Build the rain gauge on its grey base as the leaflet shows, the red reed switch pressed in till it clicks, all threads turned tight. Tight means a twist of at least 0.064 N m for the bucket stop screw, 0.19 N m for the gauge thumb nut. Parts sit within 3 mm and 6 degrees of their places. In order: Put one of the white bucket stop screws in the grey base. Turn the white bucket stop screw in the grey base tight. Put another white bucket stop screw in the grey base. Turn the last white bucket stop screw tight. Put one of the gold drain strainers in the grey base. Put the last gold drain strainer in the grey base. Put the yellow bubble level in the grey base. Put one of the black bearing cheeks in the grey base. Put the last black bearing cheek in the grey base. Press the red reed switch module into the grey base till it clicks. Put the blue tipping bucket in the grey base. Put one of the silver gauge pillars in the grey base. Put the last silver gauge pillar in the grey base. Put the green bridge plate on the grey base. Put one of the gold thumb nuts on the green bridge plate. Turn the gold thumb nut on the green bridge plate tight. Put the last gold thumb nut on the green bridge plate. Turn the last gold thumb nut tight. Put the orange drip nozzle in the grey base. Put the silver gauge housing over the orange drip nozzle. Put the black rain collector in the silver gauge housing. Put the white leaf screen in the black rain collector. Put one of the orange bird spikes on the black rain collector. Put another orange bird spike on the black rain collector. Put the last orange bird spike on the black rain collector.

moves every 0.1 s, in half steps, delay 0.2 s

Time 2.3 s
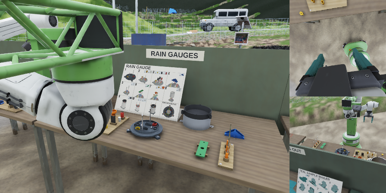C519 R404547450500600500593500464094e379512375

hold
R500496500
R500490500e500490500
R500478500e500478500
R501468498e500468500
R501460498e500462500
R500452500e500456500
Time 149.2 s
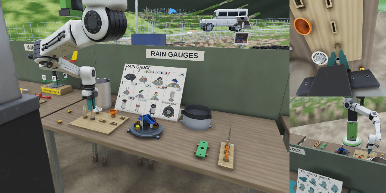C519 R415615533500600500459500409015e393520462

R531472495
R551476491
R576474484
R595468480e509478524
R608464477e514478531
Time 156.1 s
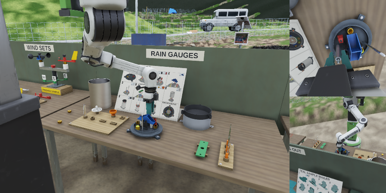C519 R508614514500600500459500409023e434524495

R500490500
R500476500
R498458499
R496442500500500500507
R482442505
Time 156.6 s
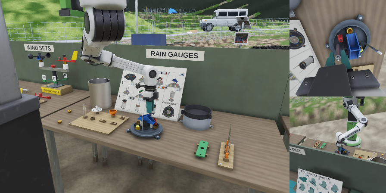C519 R508611514500600500459500409023e433523495

R464458507
R436478514e449476481
R414492519e437478470
R395500526e426482459
R384502527e423486448
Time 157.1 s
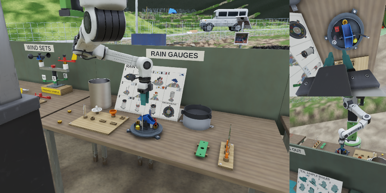C519 R497600517500600500459500409030e425516494

R376502529e426484446
R374502529e431484444
R374502529e439486445
R372502529e448488447
R374502529e457492451
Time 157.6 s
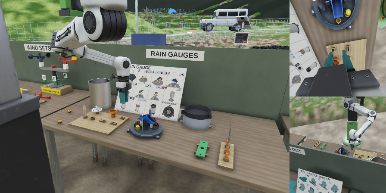C519 R465601524500600500459500409030e405511480

R376502530e465494457
R376502529e471498462
R375502528e476500467
R378500529e482504472
R385500528e490508480
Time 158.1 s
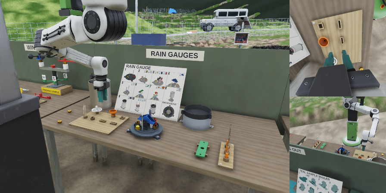C519 R431601532500600499459500409030e394509468

R401502522e495504491
R419502517e498506495
R445504514e502510496
R468512507e504510502
R485520504
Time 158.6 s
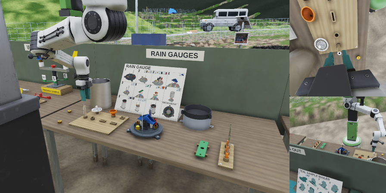C519 R404602538500600500459500409030e391511463

R495524502
R500520500
R500512500
hold
hold
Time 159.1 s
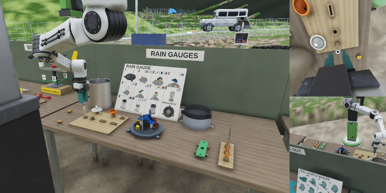C519 R401607539500600500459500409030e393515464

hold
R501510498
R501522498
R500534500
R500538500
R502534501
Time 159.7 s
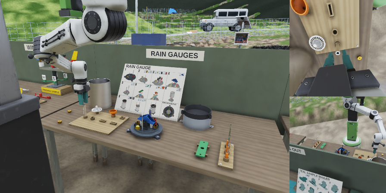C519 R401610539500600500459500409030e393516464

R500524500500500500482
R498512499
hold
hold
hold
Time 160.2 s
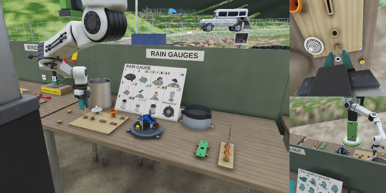C519 R401617539500600500459500409026e396522465

R500498500500500500494
R500496500
R500484500
R503470499
R505466498e488470497
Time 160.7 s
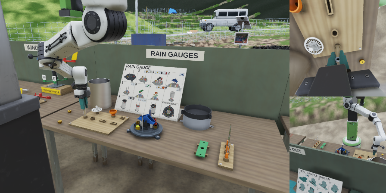C519 R401617539500600500459500409015e396522465

R511468494e487472494
R526472486
R545478475
R567478465
R582474457e485470489
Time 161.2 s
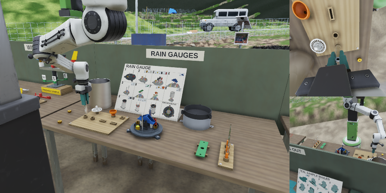C519 R405609537500600500459500409015e393516464

R596468450
R603466444
R608466442
R608466442e504476515
R608466444e508490517
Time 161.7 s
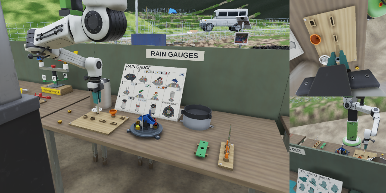C519 R430601524500600500459500409015e389509461

R606466443e513516515
R608464444
R608464444
R608466444
R606468443
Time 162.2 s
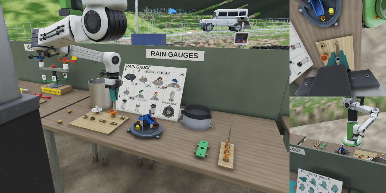C519 R459592509500600500459500409015e392508465

R605468445
R600468447
R586472454e557502557
R569478461e557502549
R550486473
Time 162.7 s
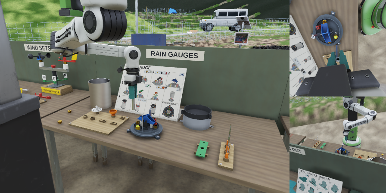C519 R486583494500600500459500409015e404511480

R534494483
R518508491500500500500
R506522496
R500524500
R499520502
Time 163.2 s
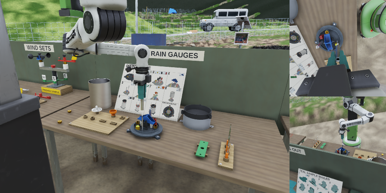C519 R497582489500600500459500409015e415512488

R500512500
hold
hold
R500500500
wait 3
R498502499
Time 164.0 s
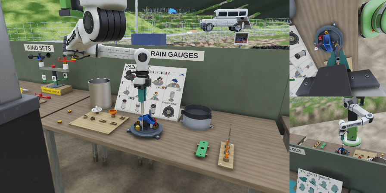C519 R497586489500600500459500409015e415515488

R498506499
R500508500
R500508500
R500508500
R500508500
R500508500
